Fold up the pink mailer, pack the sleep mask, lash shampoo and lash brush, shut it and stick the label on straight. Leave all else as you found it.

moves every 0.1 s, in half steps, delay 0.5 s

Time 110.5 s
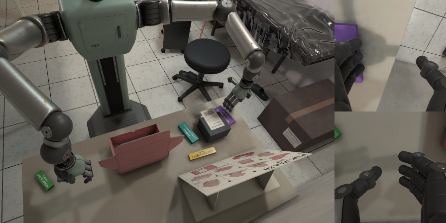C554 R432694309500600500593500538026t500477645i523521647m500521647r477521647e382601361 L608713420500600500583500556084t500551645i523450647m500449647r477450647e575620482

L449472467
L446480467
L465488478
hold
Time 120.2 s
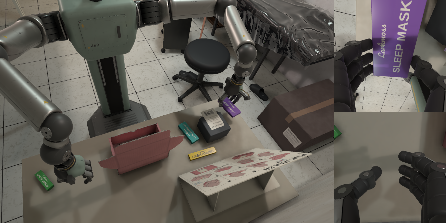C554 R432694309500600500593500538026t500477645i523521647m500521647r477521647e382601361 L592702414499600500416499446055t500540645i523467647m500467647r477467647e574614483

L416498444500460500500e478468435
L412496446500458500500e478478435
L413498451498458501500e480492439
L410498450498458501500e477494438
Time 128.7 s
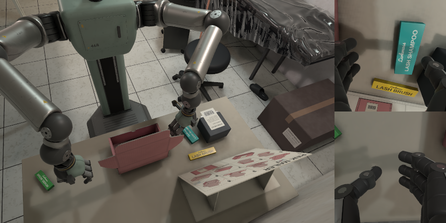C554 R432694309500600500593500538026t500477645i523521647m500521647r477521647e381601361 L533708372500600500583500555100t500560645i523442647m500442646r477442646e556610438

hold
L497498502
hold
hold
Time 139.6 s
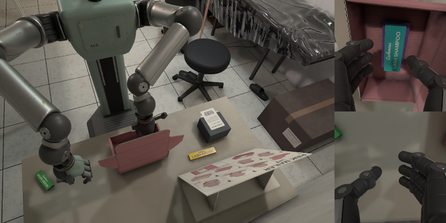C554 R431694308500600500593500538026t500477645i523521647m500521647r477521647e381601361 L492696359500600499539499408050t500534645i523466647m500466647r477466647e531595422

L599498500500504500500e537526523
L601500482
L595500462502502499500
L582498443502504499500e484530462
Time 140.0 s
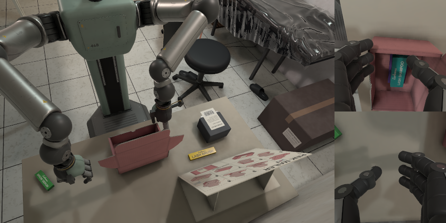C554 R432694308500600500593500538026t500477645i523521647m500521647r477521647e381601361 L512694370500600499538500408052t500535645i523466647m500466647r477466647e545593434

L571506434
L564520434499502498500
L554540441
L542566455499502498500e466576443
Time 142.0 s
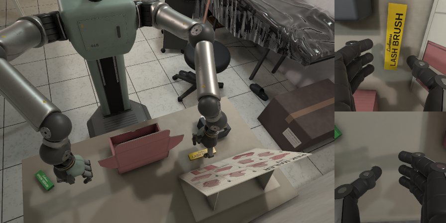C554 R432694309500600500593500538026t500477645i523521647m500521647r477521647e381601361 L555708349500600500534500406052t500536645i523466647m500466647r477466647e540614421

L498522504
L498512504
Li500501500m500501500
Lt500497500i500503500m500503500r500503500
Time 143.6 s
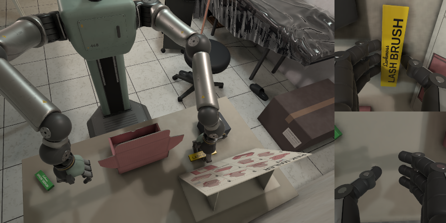C554 R432694309500600500593500538026t500477645i523521647m500521647r477521647e381601361 L556720347500600500533500406027t500524644i523479646m500479646r477479646e539624418

L499506506
hold
L499504506
hold
L499502506
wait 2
L499464506
L498424508
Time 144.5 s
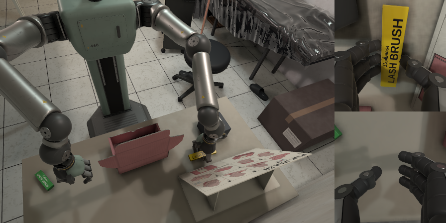C554 R432694309500600500593500538026t500477645i523521647m500521647r477521647e381601361 L556720347500600500533500406026t500523644i523479646m500479646r477479646e539624418

L489404522
L477404540
L462422558500498500500
L448448569
L432474571501496502500e537474550
L419492565e520472537
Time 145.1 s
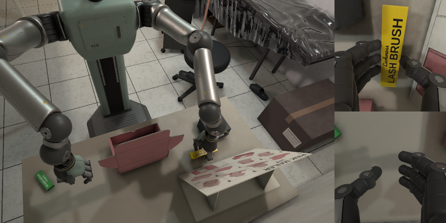C554 R432694308500600500593500538026t500477645i523521647m500521647r477521647e381601361 L556709348500600500533500406026t500523644i523479646m500479646r477479646e542615421

L406498550500496500500e501474516
L396500532
L389500511501498502500
L391500493501496502500
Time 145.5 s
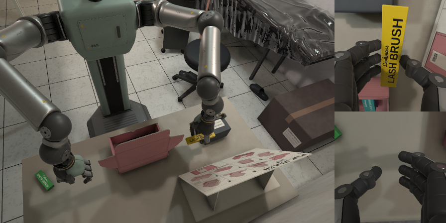C554 R432694309500600500593500538026t500477645i523521647m500521647r477521647e381601361 L546694361500600499534499406026t500523644i523479646m500479646r477479646e552604435

L397500476e444500444
L399498465501498502500e428488440
L400496460e419488442
L403500455e417500443
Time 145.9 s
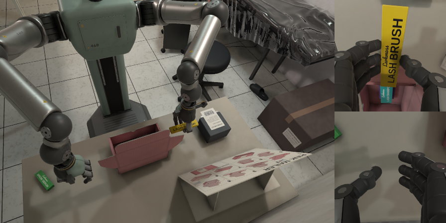C554 R432694309500600500593500538026t500477645i523521647m500521647r477521647e381601361 L522694369500600499536499407026t500523644i523479646m500479646r477479646e550601435

L414514445
L428524440
L457518462
L488506489
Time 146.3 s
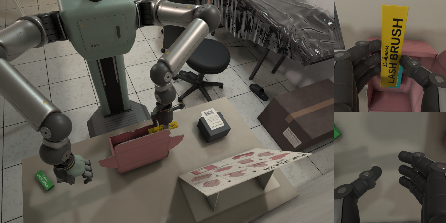C554 R432694308500600500593500538026t500477645i523521647m500521647r477521647e381601361 L502694363500600500538500408026t500523644i523479646m500479646r477479646e536599423

hold
L505496507497500499500
Li500505498
L501498502
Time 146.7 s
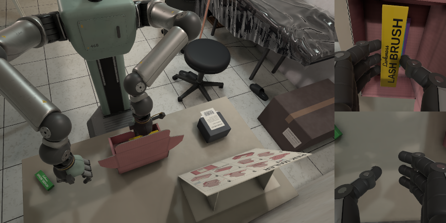C554 R432694308500600500593500538026t500477645i523521647m500521647r477521647e381601361 L484698351500600501538501408026t500523644i523479646m500479646r477479646e520603413

hold
hold
hold
L502498503
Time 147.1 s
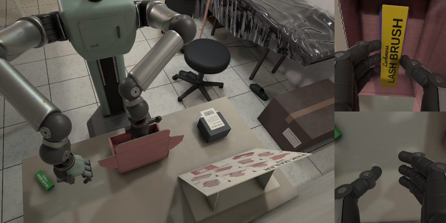C554 R432694309500600500593500538026t500477645i523521647m500521647r477521647e381601361 L484698351500600500538500408026t500523644i523479646m500479646r477479646e520603413

hold
L502498503
hold
hold
L501520504
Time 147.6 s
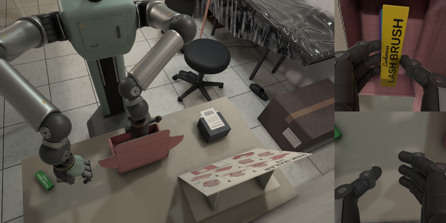C554 R432694308500600500593500538026t500477645i523521647m500521647r477521647e381601361 L484698351500600500538500408026t500523644i523480646m500479646r477479646e520603413

L501540504
L501548504
L499546503
L499536503
L499522503t500495499i500503500m500503500r500503500
L501510502t500498500i500501500m500501500r500501500
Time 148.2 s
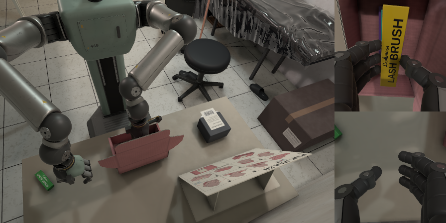C554 R432694309500600500593500538026t500477645i523521647m500521647r477521647e381601361 L485701351500600500538500408026t500523644i523480646m500479646r477479646e521605412

Lt500501500i500499500m500499500r500499500
hold
Lt500501500i500499500m500499500r500499500
Lt500501500i500499500m500499500r500499500
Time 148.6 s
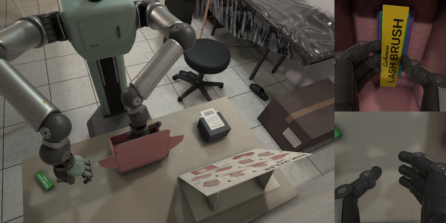C554 R432694308500600500593500538026t500477645i523521647m500521647r477521647e381601361 L484711351500600500538500408026t500523644i523479646m500479646r477479646e521610410

Lt500504500i500497500m500496500r500497500
Lt500508500i500492500m500493500r500494500
Lt500509500r500494500
Lt500509500r500495500
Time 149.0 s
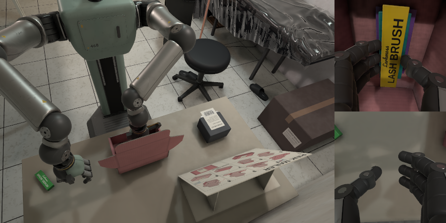C554 R432694308500600500593500538026t500477645i523521647m500521647r477521647e381601361 L484711351500600500538500408029t500524644i523478646m500478646r477478646e521611410

Lt500504500m500498500
Lt500500501
L501494504
L499472503t500498500
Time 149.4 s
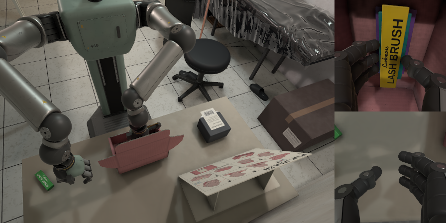C554 R432694308500600500593500538026t500477645i523521647m500521647r477521647e381601361 L484711351500600500538500408040t500530644i523472646m500472646r477473646e521611410

L501454502
L501466502
L501486504
hold
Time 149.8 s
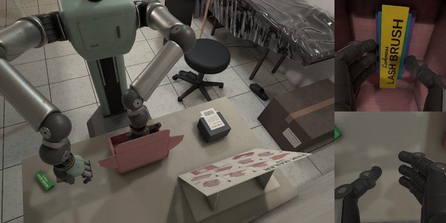C554 R432694308500600500593500538026t500477645i523521647m500521647r477521647e381601361 L484710351500600500538500408044t500533645i523470646m500471646r477470646e521610410

hold
R486494536500506500500 L517474510t500499500i500501500m500501500r500501500
R477490572500514500500 L533452523500496500500t500495500i500504500m500504500r500504500
R492486583500516500500 L548456535500482500500e543472531
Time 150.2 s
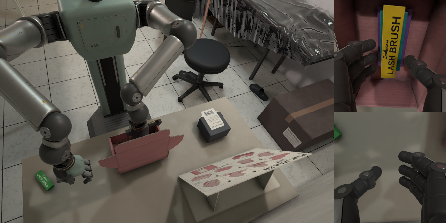C554 R432694308500600500593500538026t500477645i523521647m500521647r477521647e381601361 L484705351500600500538500408043t500532645i523470646m500471646r477470646e521607412

R516488584500518500500 L557472541500466500500i500504500m500504500r500504500e551486533
R540490577500518500500 L551486533500448500500t500496500i500504500m500504500r500504500e545500527
R554490568500516500500 L536492521500434500500t500496500i500504500m500504500r500504500e527498518
R559490564500516500500 L530490518500428500500t500496500i500504500m500504500r500504500e519490516
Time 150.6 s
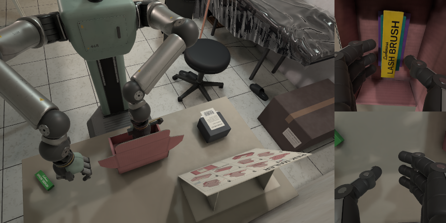C554 R429693315500600500594500533026t500477645i523521647m500521647r477521647e373600362 L488700353500600500539500408041t500531645i523471646m500472646r477471646e525604414

R552488559503516498500t500501500i500499500m500499500r500499500 L529488521500426500500i500501500m500501500r500501500e522494519
R521482531508514487500t500503499r500498499 L527488522500426500500t500492497i500504499m500504499r500504499e520492518
R491474497514514474500t500501500r500499500 L529488521500426500500t500499500i500501500m500501500r500501500e517492518
R474472479516514467500 L525488519500426500500t500496499i500502500m500502500r500502500e522500519
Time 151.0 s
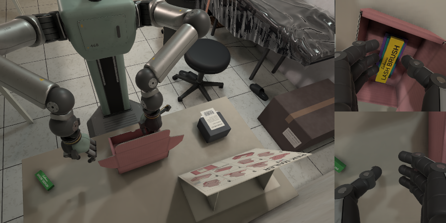C554 R438691334500600499598500519026t500477645i523521647m500521647r477521647e371598363 L499695360500600500575500434030t500525645i523477646m500477646r477477646e535601421

R471472476518514466500 L525490519500426500500t500502502i500499501m500499501r500499501e518492519
R478472479519514468500 L528490520500428500500t500500501i500500501m500500501r500500501e515490519
R482474481520514469500 L532488522500426500500t500502501m500499500e520500518
R484474484520514472500 L532488522500426500500e529518517
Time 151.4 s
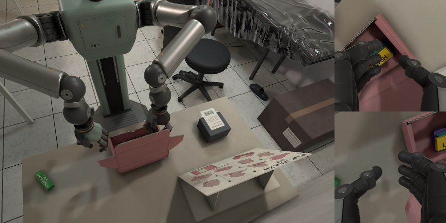C554 R442687339510599504599490509024t500479644i523521647m500520647r477520646e367599363 L505693364500600499597500477023t500520643i523479646m500480646r477480646e540599426

R486474483520516472500 L528488520498434501500
R489476484521516474500 L518480509492472503500t500501500
R489476484522516473500 L512470499485510503500
R491474484524516474500 L509466496481530504500
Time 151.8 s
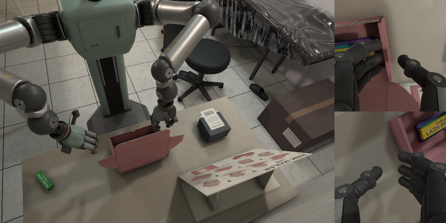C554 R437681333535592516594466495024t500478645i523520647m500520647r477520647e350605365 L511691368500600500595500533024t500521645i523479647m500479647r477479647e545598431

R494476485525516476500 L509468496481532504500
R498476487525516476500 L510470493481534504500
R500476486526516477500 L512472492481534504500
R503476486530518480500 L512472492481532504500
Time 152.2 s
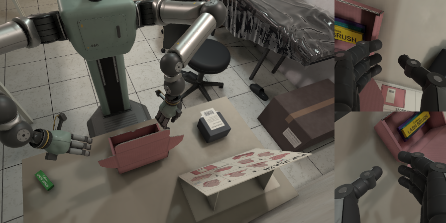C554 R434676329555580525583449478024t500478645i523520647m500520647r477520647e341612367 L516687369499600494584504553026t500522645i523479647m500479646r477479647e551599437

R507478488529518482500 L510476493482532502500
R509480489530516487500 L510478493482532502500
R514482488531516489500 L512478492482532502500e516502530
R522484490534516489500 L513480491482534502500
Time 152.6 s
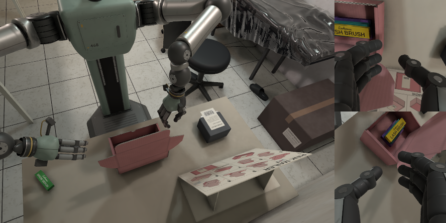C554 R434670325571563531570442458024t500478645i523520647m500520647r477520647e337618368 L518680367493598480595513529026t500522645i523479647m500479646r477479647e557598446

R526484492535514491500 L513482491484534501500
R532486493533512492500 L512484489484532501500
R536488492536510492500 L512484489484534501500
R536490492536510492500 L512486489486534500500
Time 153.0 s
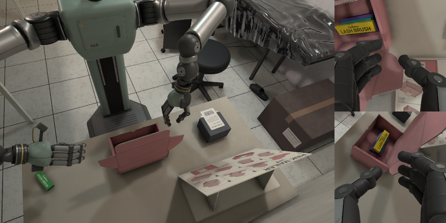C554 R436666322581547534557448436024t500478645i523520647m500520647r477520647e336625368 L520675365485594470599516503026t500522645i523479647m500479646r477479647e562599454

R540490495536508492500 L512488489486534500500
R541492496537508494500 L514490488486534500500
R544492497537508494500 L514492488484534499500
R545492496537508494500 L513494487486534497500
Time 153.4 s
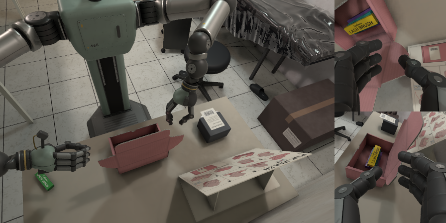C554 R443662320588530538547467418024t500478645i523520647m500520647r477520647e340632365 L523671362475589463595515472026t500522645i523479647m500479646r477479647e565601460

R541494496534506496500 L513494487486534497500e496498491
R526496499521504498500 L514494485486536497500e493494486
L513496487488536496500
R501498504502500499500 L510498486487534495500
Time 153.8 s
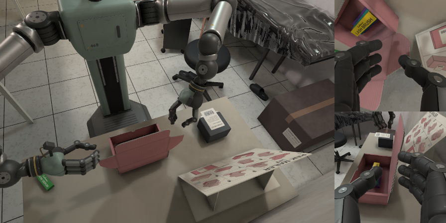C554 R451661318590517539541487410024t500478645i523520647m500520647r477520647e346641363 L525670359467586461586511450026t500522645i523479647m500479646r477479647e566603461

R498498504 L510502483487534495500
L511506480489534495500
L509508482489532495500
L505504489492520496500
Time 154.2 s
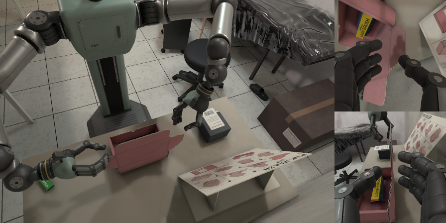C554 R457660317592509538538501408024t500478645i523520647m500520647r477520647e350646362 L528669355458583463570503428026t500522645i523479647m500479646r477479647e565602459

hold
L498498504500500500500
hold
hold
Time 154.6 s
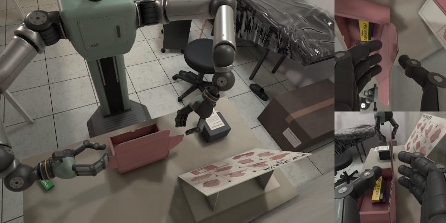C554 R457660317592509539539502408024t500478645i523520647m500520647r477520647e350646362 L530670351452582467549494413026t500522645i523479647m500479646r477479647e563602453

hold
R501498502 L498498501
L497498502
hold
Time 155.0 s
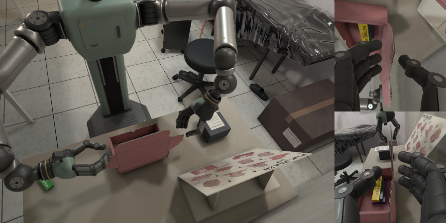C554 R457660318592509539539502408024t500478645i523520647m500520647r477520647e350646362 L530670351452582468547493412026t500522645i523479647m500479646r477479647e562602453

hold
hold
R520500511493500497500 L494514492
R538500517491502497500e509510499 L490530482t500499500i500502500m500501500r500502500
R542502519493502497500 L488536482i500501500m500500501
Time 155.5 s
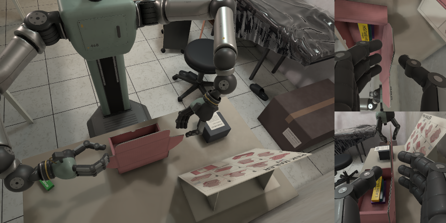C554 R457660317592509539539502408024t500478645i523520647m500520647r477520647e351646362 L530670350452582468547493412026t500522645i523479647m500479646r477479647e562602453

R538502517t500501500i500498500m500498500r500498500 L484534487t500495499i500503499m500502500r500503499
R536502517i500499500m500499500r500499500 L479528490t500498500i500503500m500502500r500502500
R531500517t500507498i500497499m500496499r500496499 L480526492i500502500r500502500
R518500512t500502500i500498500m500498500r500498500 L486514497t500493498i500504499m500504499r500505499
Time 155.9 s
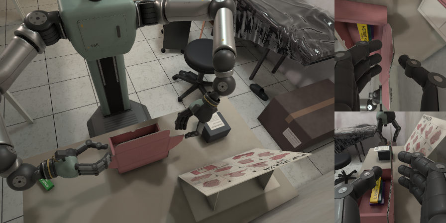C554 R462660319592509538538498408024t500478645i523520647m500520647r477520647e351647362 L529674348452582468547493412026t500522645i523479647m500479646r477480647e562603450

Rt500504499i500497500m500498500r500497500 L494504502t500499500i500501500m500503500r500501500
R499498503t500499501i500500501r500500501 Lt500497499i500502499r500502499
Rt500501500i500499500m500499500r500499500 Lt500501501i500500501m500500501r500500501
Rt500509497i500495498m500495498r500495498 Lt500498501i500504500m500503500r500504500
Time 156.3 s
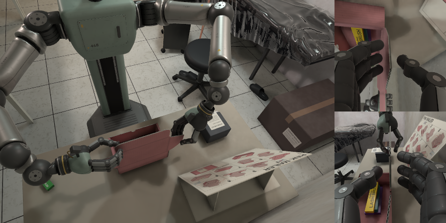C554 R470661322592509538538497408021t500480644i523519646m500518646r477518646e354650361 L525681345452582468547493412022t500520645i523482647m500480647r477482647e561607446

Rt500502501i500497500m500498500r500497500 Lt500497501m500505500
Rt500502501i500496500m500496500r500496500 Li500505500m500505500r500505500
Rt500501502i500497501m500498501r500497501 Lt500496500i500504500m500505500r500505500
Rt500503501i500496501m500497501r500496501 Lt500495500i500504500m500505500r500499500
Rt500504500i500496500m500496500r500495500 Lt500495500i500505500m500505500
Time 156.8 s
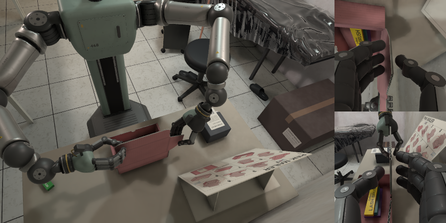C554 R471661322592509537538497407014t500484644i523516646m500516646r477515646e354650361 L524682345452582468547493412016t500517644i523484647m500483647r477485647e561607446

Rt500505500i500495500m500495500r500494500 Lt500495500i500505500m500505500
Rt500505500i500494500m500495500r500494500 Lt500495500i500505500m500501500
Rt500505500i500497500m500495500r500496500 Lt500497498i500502499m500503498r500502499
Rt500504498i500497499m500498499r500497499 Lt500488494i500506497m500508497r500507498
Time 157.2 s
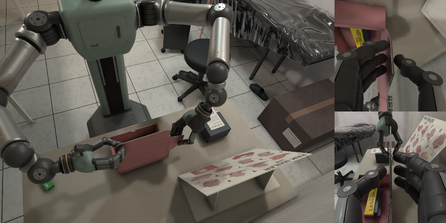C554 R471661322592509537538497407009t500486645i523513647m500513646r477512647e354650361 L524681345452582468547493412007t500514645i523489646m500489647r477489647e561607446

Rt500514493i500493496m500494497r500493496 Lt500480488i500510494m500513494r500512495
Rt500522487i500488494m500490495r500489494 Lt500478487i500512494m500514494r500512496
Rt500524485i500487493m500489494r500487493 Lt500478487m500514493r500510496
Rt500524486i500486494m500488495 Li500512495m500514494
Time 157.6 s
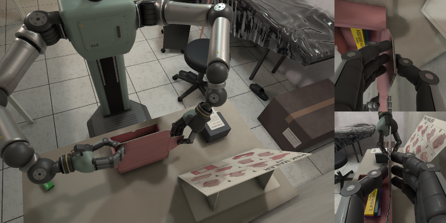C554 R470661322592509537538497407000t500490646i523509648m500508647r477506647e354650361 L524681345452582468547493412001t500510645i523493647m500491647r477487646e561607446

Rr500487494
R498498504497500499500
R497498507485500493500
R495500511472500488500
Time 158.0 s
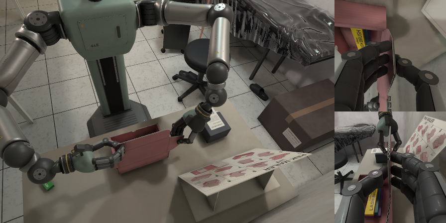C554 R471661323592509537538497407000t500492644i523508646m500506646r477505646e354650361 L524682345452582468547493412000t500508644i523494646m500493646r477491645e561607446

R493500512467500487500
R493502515467498487500
R495504513464498486500
R495504511464500486500
R493506512467500487500
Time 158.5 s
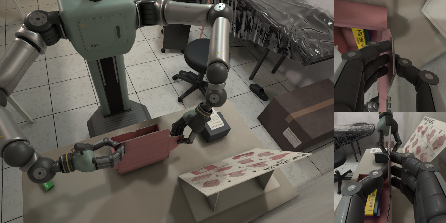C554 R471661323593508537537488408000t500492644i523508647m500506646r477505646e352651362 L524682345452582468547493412000t500508644i523494646m500493646r477491645e561607446

R493508512467500487500i500483492r500490495
R495508511464500486500e488496503 L501498502500500500500
R495510511464500486500
R496512508464500486500
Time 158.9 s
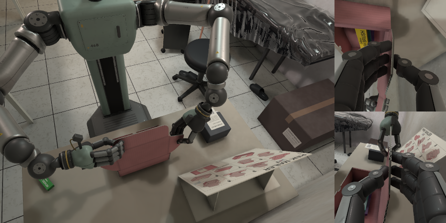C554 R469661325593508535535461415000t500491644i523509647m500506646r477504646e349652364 L524682345452582468547493412000t500508644i523494646m500493647r477491646e561607446

R496514508465500488500
R496514508465500488500
R495516506465500488500
R496518505464500486500
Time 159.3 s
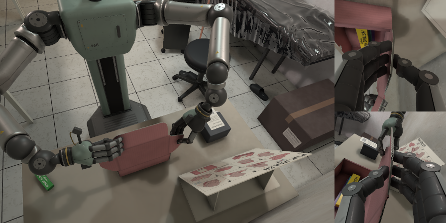C554 R469662328594506532528434430000t500492644i523510647m500507646r477503646e345652365 L524682345452582468546493412000t500508644i523494646m500493647r477491646e561607446

R496518505464500486500
R496518505465500488500
R497518502465500488500
R497520502467500487500
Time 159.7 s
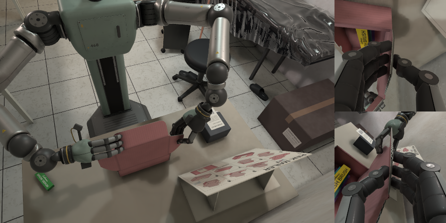C554 R468664329595504531521417448000t500492644i523510647m500507646r477504646e343652367 L524682345452582468546493412000t500508644i523494646m500493647r477491646e561607446

R497520502467500487500t500522488i500482492m500487494
R497520502465500488500
R497520499465500488500
R497518499467500487500e507498495 Lt500479488r500511495
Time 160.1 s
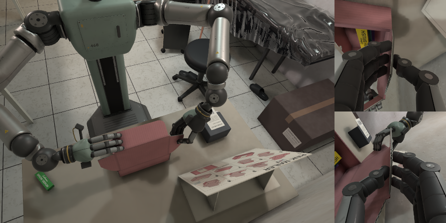C554 R468666330595502530510404475000t500492644i523510647m500507647r477505646e342653367 L524682345452582468546493412000t500508644i523494646m500493647r477491646e561607446

R497518499468500488500
R499518498468500488500m500486493r500486494
R499518498468500488500
R499514498481500494500
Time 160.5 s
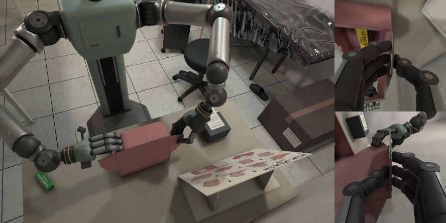C554 R467669331595500530500400498000t500493644i523509647m500507647r477506647e341654368 L524682345452582468546493412000t500508644i523494646m500493647r477491646e561607446

R499510498494500499500
hold
hold
R497502502516500509500t500516491i500488494m500489495r500488495
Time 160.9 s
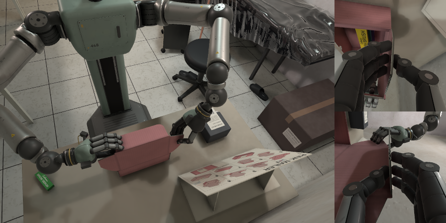C554 R468671330595497530489403523000t500493644i523508647m500508647r477507647e342654367 L524682345452582468546493412000t500508644i523494646m500493647r477491646e561608446

R498498504530500516500t500506497i500496498m500496498r500496498
R497496502536500517500t500499500i500501500m500501500r500501500
R497494502537498516500r500499500
R498492501537498516500r500499500
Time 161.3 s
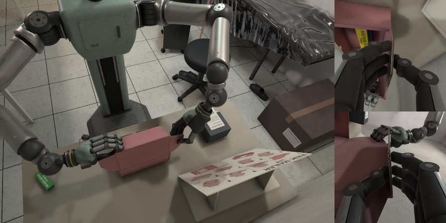C554 R468671330595496530487405530000t500493644i523508647m500508646r477507647e343654367 L524682345452582468546493412000t500508644i523494646m500493647r477491645e561608446

R498492501536500517500
R496490501536500517500t500498500i500501499m500500499r500500499
R490490500536500517500t500494500i500504499m500504499r500505499
R478488493535500515500t500491500i500508499m500509499r500509498 Lt500480489m500514493
